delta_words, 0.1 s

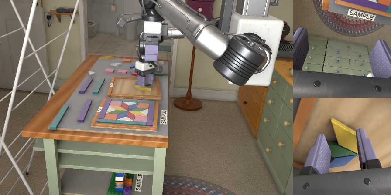R 18 508 1299, 0 100 0, -71 0 -70, 41. L 27 263 942, 0 100 0, 2 0 100, 94. Base. Camera 1419, 2 41 91, 100 -5 0

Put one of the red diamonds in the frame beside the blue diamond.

R right 1 up 8 away 36 cw 5 L down 1
